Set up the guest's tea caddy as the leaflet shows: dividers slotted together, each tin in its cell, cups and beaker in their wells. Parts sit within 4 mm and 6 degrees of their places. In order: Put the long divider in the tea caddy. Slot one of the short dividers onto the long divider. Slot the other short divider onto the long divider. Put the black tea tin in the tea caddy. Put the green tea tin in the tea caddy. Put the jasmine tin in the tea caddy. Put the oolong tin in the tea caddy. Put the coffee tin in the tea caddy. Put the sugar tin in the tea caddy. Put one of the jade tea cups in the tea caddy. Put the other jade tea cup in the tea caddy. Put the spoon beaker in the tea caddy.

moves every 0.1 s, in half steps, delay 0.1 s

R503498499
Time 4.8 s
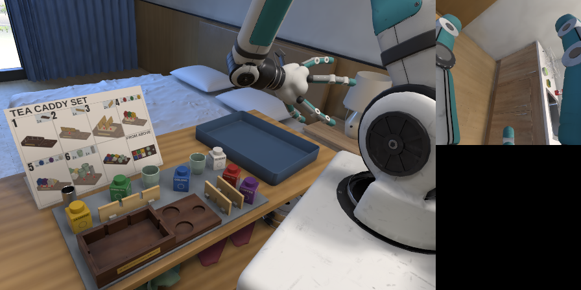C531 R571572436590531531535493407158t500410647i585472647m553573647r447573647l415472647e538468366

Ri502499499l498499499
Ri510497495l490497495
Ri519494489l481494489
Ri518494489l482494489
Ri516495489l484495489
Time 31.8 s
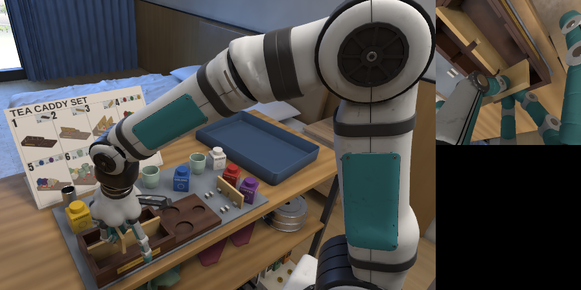C531 R450638369487598516421499438003t500490646i589471645m505508646r494508646l409471644e537520328

R502498501
R502502501
R501506503499500502500
R503508503
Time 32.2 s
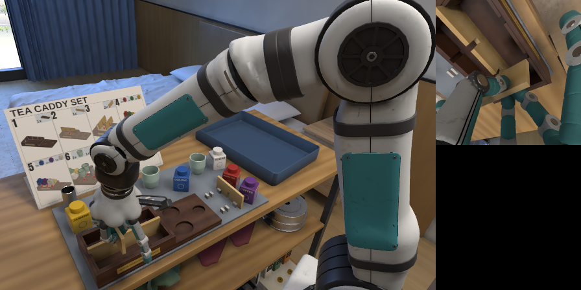C531 R450639369486598516421499438003t500490646i589471645m505508646r494508646l410471645e537520328

R504508501
R504508501
R502508501
R502508501
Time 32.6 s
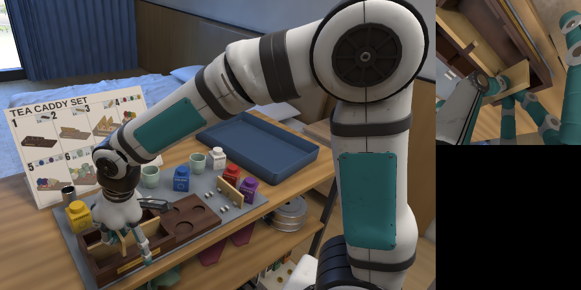C531 R450641369486598515421498438003t500490646i589471645m505508646r494508646l410471645e536520328

R502508501
R504504499
R505502497
R504502499
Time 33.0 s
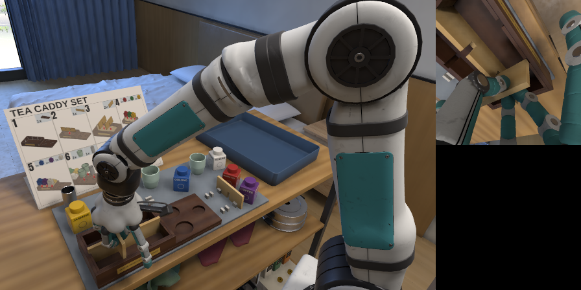C531 R450643369486598515421498438003t500490646i589471645m505508646r494508646l410471645e535521329

R504504501498500499500
R501506503497500497500m483475477r515481483l501500500
R501508504497500497500
R501508504497500497500
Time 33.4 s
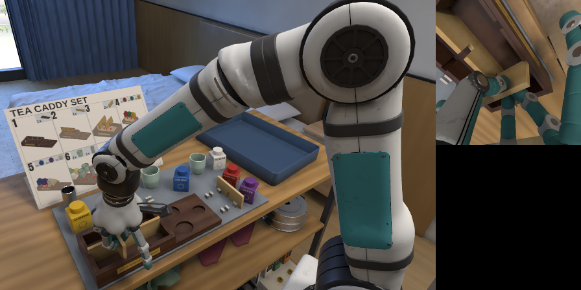C531 R450644369487598514421499438003t500490646i589471645m505508646r494508646l411471645e534521329

R501508503496500499500
R502508501
R502508501
R502508501500500500500
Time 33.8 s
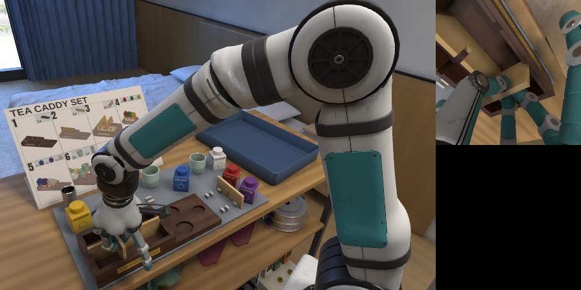C531 R450647369488599512421498438003t500490646i589471645m505508646r494508646l411471645e532522331

R502508501
R503510499
R504510499
R504508501
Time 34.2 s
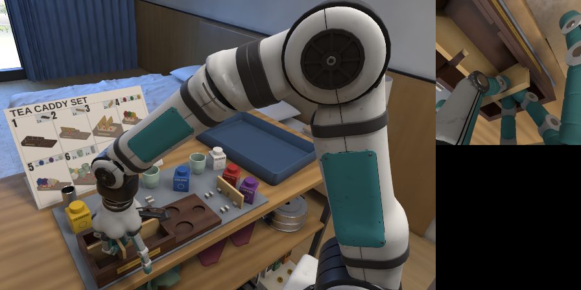C531 R450649369489599512421498438003t500490646i589471645m505508646r494508646l411471645e530523331

R502508501
R502510501
R502508501
R504504501
